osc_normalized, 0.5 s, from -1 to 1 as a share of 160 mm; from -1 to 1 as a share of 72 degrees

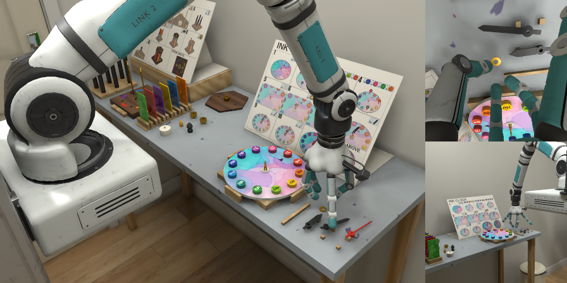R 575 -128 54, 0 1 -100, -48 88 1, 28, tips 0 -22 147, 111 -36 131, 13 18 146, -13 18 147, -112 -37 129. Base. Camera -62 -584 721, 48 68 -55, 79 -61 -7

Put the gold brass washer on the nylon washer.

[-0.002, -0.007, -0.030, 0.000, 0.002, 0.027, 0.65, 0.000, 0.000, 0.000, 0.000, 0.000, 0.000, 0.000, 0.000, 0.000, 0.000, 0.000, 0.000, 0.000, 0.000, 0.000, 0.000, 0.000, 0.000]
